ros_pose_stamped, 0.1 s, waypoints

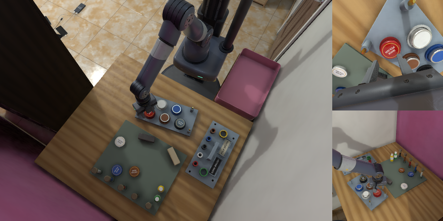R 533 -70 75, 9 14 -99, -87 50 -1, 49. Base. Camera 824 168 1116, -31 -14 -94, -44 90 1
pose: {position: {x: 0.5328, y: -0.0700, z: 0.0749}, orientation: {x: -0.499, y: 0.863, z: 0.038, w: 0.075}}
gripper: {position: 0.0485}
base: {forward: 0.0000, left: 0.0000, turn_left: 0.000}

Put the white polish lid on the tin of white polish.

pose: {position: {x: 0.6438, y: -0.1104, z: 0.0826}, orientation: {x: -0.501, y: 0.865, z: 0.012, w: 0.034}}
gripper: {position: 0.0722}
base: {forward: 0.0007, left: 0.0000, turn_left: -0.001}
